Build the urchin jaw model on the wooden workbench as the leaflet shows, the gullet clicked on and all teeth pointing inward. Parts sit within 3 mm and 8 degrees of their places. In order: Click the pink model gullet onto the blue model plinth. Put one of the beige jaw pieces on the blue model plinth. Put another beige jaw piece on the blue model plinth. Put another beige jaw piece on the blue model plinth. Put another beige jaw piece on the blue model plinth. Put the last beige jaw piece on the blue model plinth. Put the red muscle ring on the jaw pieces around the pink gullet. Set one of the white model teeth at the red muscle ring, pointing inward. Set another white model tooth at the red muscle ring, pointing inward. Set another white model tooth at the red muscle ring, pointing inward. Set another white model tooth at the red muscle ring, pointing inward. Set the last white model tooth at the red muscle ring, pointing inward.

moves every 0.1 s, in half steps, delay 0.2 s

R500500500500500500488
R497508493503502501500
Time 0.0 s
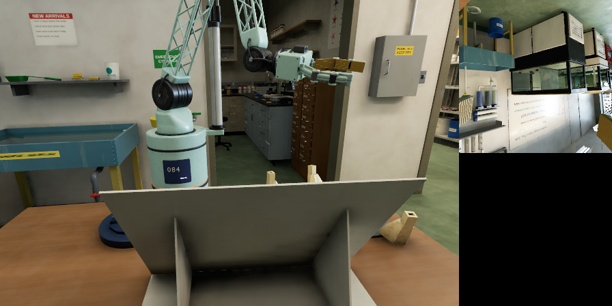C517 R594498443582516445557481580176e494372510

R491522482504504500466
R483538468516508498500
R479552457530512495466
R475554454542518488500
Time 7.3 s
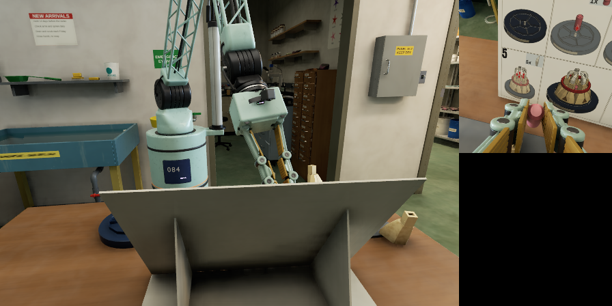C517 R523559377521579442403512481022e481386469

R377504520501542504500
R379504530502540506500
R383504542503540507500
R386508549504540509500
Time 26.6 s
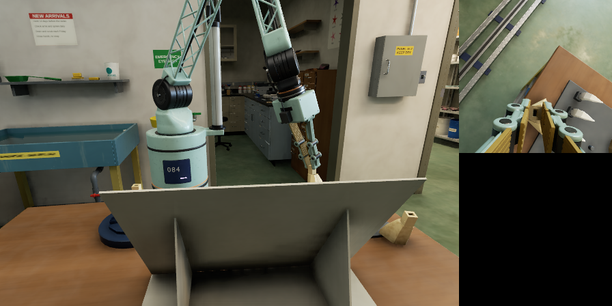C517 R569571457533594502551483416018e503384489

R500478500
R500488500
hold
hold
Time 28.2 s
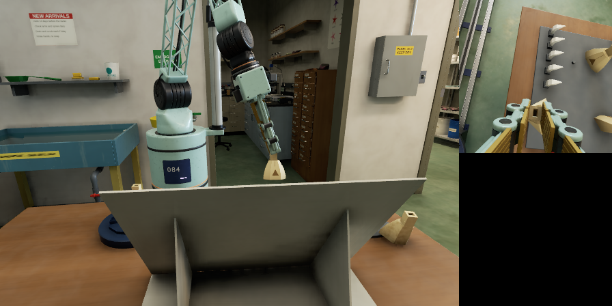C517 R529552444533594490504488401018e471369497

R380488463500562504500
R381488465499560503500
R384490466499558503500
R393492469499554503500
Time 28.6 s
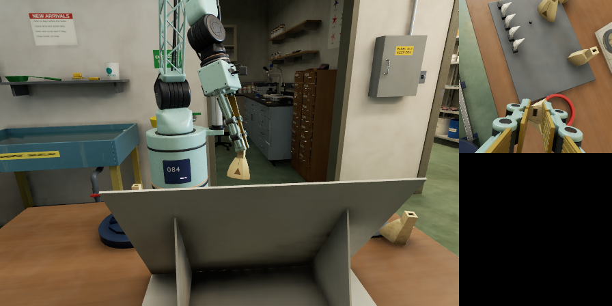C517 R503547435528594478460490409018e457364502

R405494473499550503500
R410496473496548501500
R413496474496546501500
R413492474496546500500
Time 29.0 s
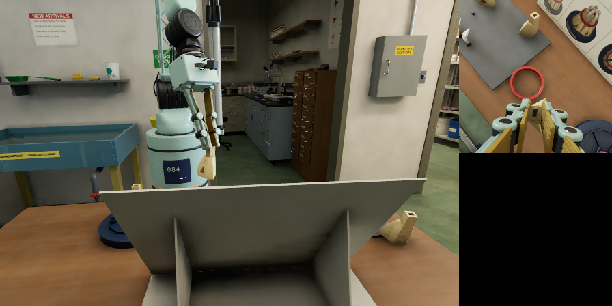C517 R481543428520593469428492431018e447361508

R416492471496546500500
R416492473496544500500
R417490475496544500500
R421486473493542498500
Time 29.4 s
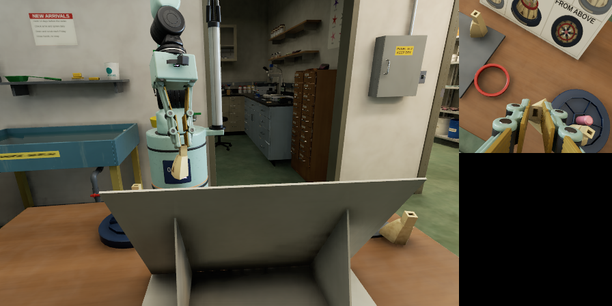C517 R462540422511592462409494459018e441359511

R421490473493540498500
R419492474493542498500
R416482466490544497500
R407498472492546497500
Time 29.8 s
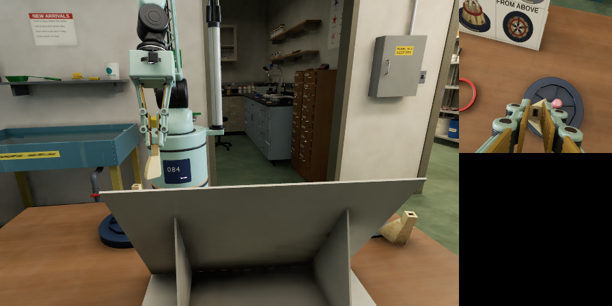C517 R444537417503590457401498489018e436359511

R398508469493546498500
R417532459498540501500
R447588486511530500500
R485600484514516503500
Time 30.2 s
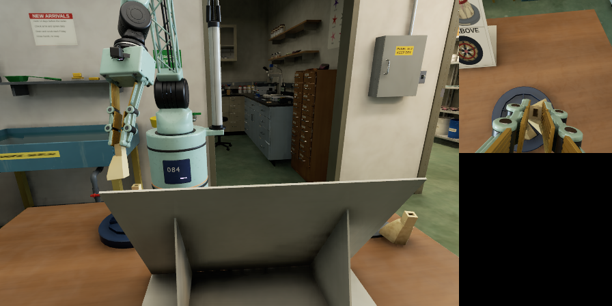C517 R423538411493589456402503522018e432359511

R514590486512506504500
R530570495510500503500
R531540490
R521516494
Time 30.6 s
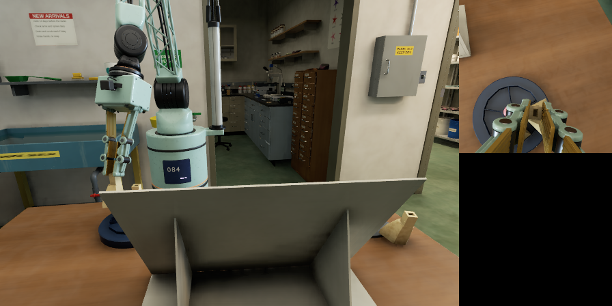C517 R421557407488593465405499532018e431368485

R509504496
hold
hold
R500502500
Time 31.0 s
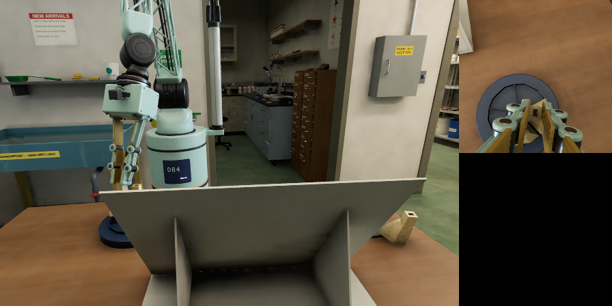C517 R425561407487593465405499532018e434372478

R500512500500502500500
R500520500500504500500
R500524500
R500522500
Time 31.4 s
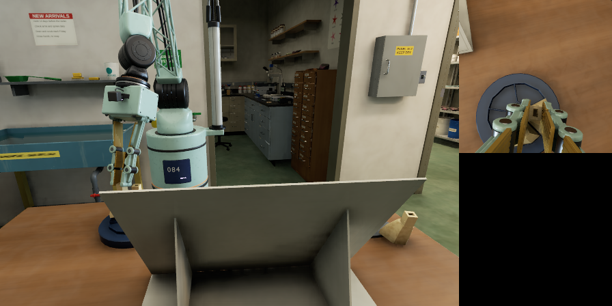C517 R425562406488593466405499533018e434372477

hold
hold
hold
hold
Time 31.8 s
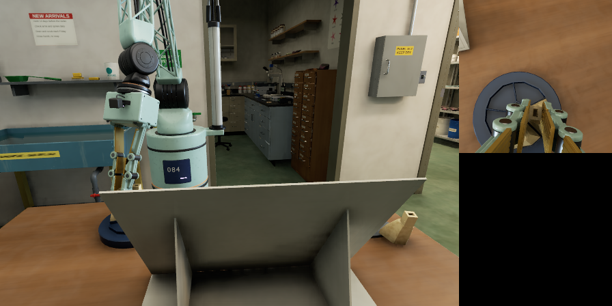C517 R424566406487593466406499533018e434375472

R501502502500500500514
R500502500500500500511
hold
hold
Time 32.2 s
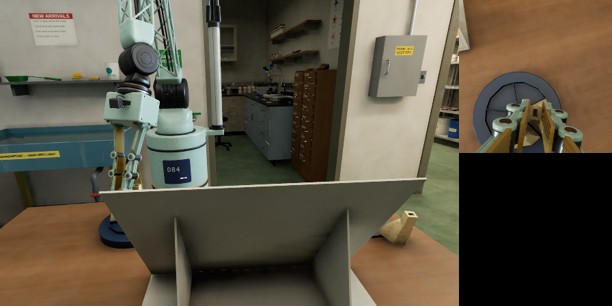C517 R425566406487593465406499533019e434375472

hold
hold
R501490504
R506476509
R520466512497498499500
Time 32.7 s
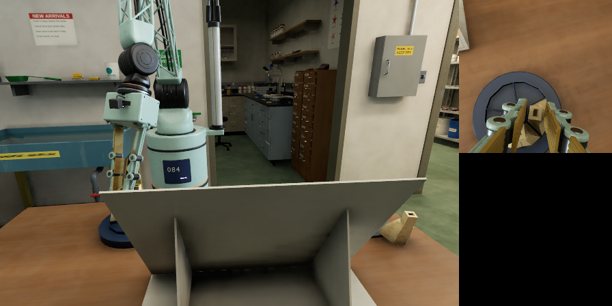C517 R425566406487593466406499533029e434375472

R542466509497492499500
R571474500496486501506
R600486491496482501500
R616496483496480501510
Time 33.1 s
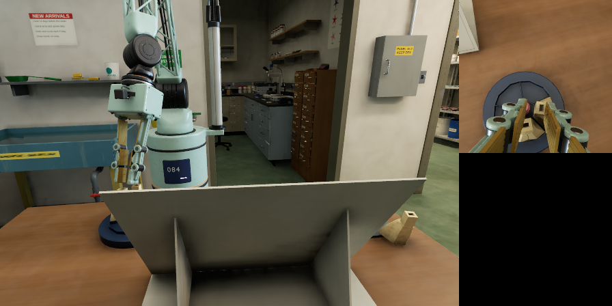C517 R429559408488593464405500531029e436371480

R617500482496478500500
R619498481495478498506
R619496481495478498500
R621494480495480498500
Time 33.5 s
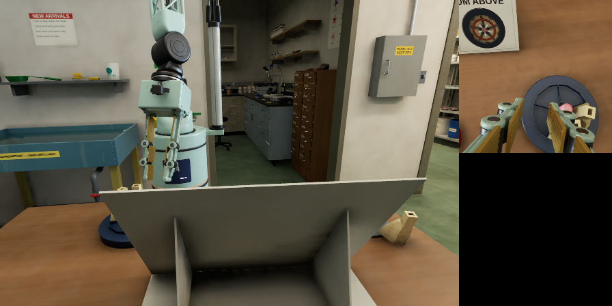C517 R453558406491591460401498517040e450371481

R621494480494480496500
R622494478493480494500
R621494480491482495500
R622494478491484495500
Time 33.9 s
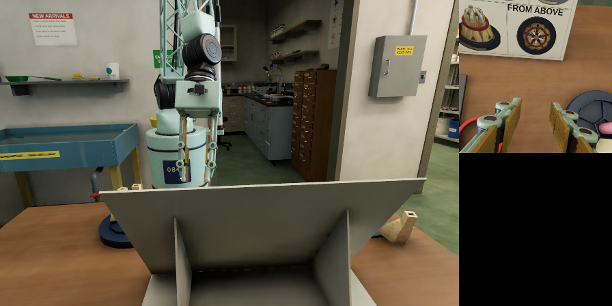C517 R479558402496589455400497503046e463373481

R623494480491484495500
R620496479491484495500
R620494479491484493500
R611496482493486492500
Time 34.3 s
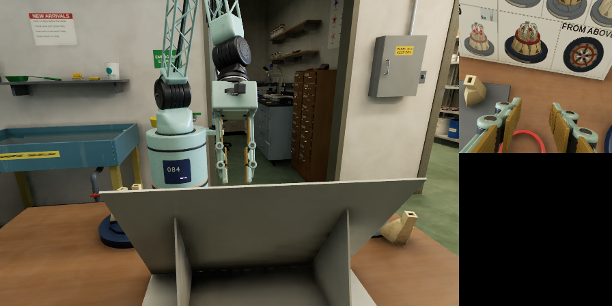C517 R505558399502587451400498492046e477377481

R597498484493488494500
R571504485495490493500
R541512490
R519512493499496496500
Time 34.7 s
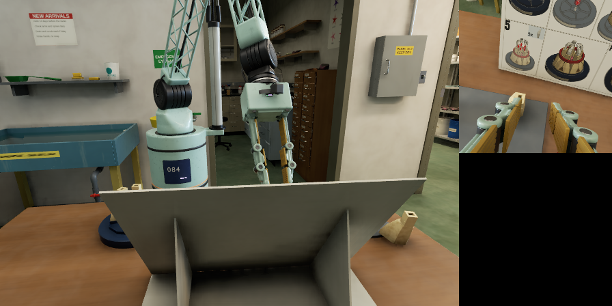C517 R529558395508584447402499483046e488381481

R507504497
hold
hold
hold
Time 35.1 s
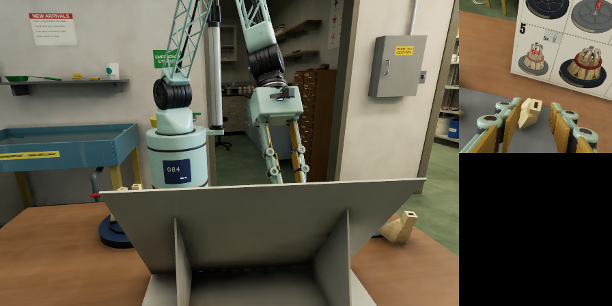C517 R534561394511584446402500480046e492384480

R503510492500506500500
R504522483500514500500
R506534476500514500500
R505536474500510500500
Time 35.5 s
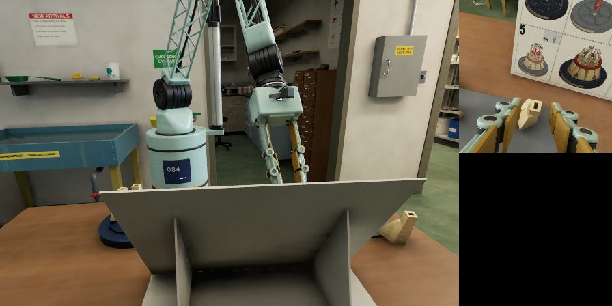C517 R534561393511584446402500481046e492384479

R503532480
R502522484
R500508494
hold
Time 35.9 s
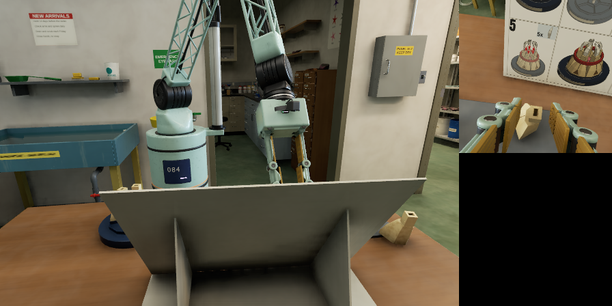C517 R536569388506584446401500489046e498391473

hold
R500500500500500500463
hold
hold
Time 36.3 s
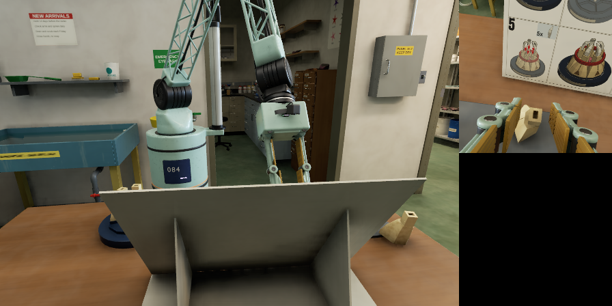C517 R535570388506584446401501489046e498392471

hold
hold
hold
R500496500
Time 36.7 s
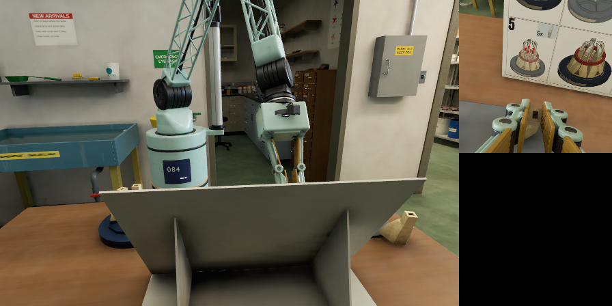C517 R535570387506584446401500489018e499392471

R500486500
R501478502
R500476500
R500478500
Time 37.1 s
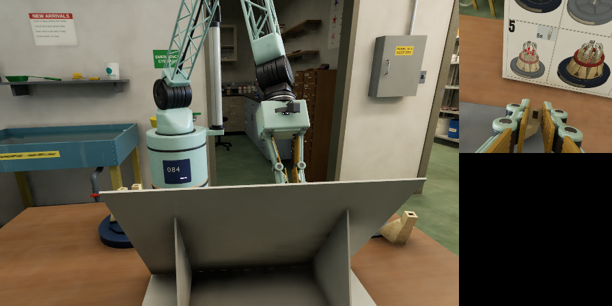C517 R535568387506584446401501489018e498391472

hold
R500496500
hold
hold
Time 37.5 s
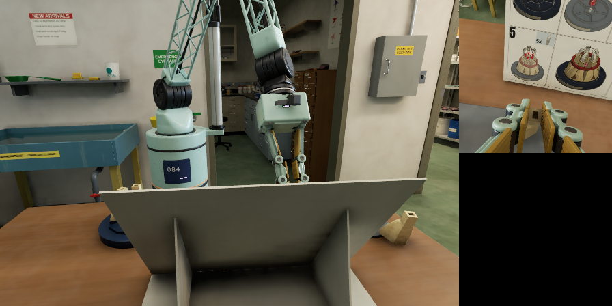C517 R535564388506584446401501489018e496388475

R496482501497500499500
R486470501497502499500
R449472503500510500500
R416486501503518501500
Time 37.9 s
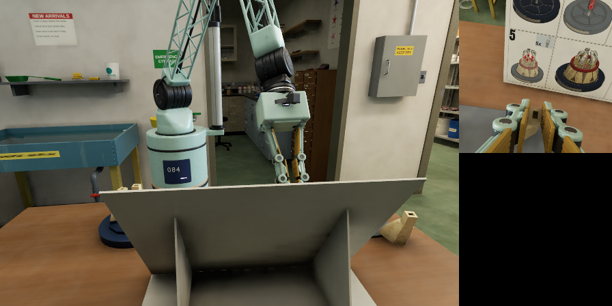C517 R535562388506583445401501489018e495388475

R396492502503526501500
R386496506503534501500
R381498504501540502500
R381498504501544504500
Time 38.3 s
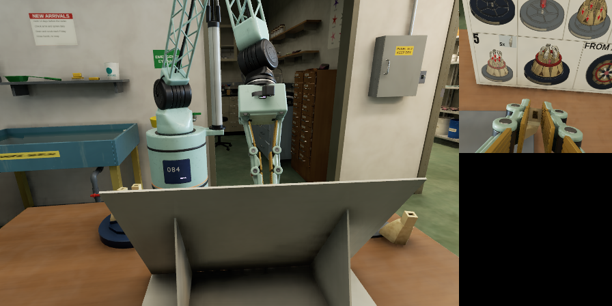C517 R516558388500584446400502504018e487383477

R381500504501546504500
R381500504500546504500
R382498505500546504500
R382496505500546504500
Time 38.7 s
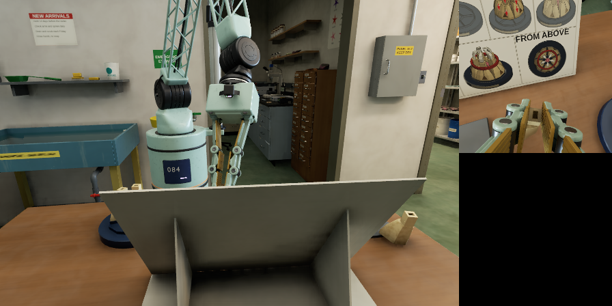C517 R490558389484585449406503535018e478380476

R381498504499546503500
R382498505497548503500
R385500508500544504500
R393504512502538506500
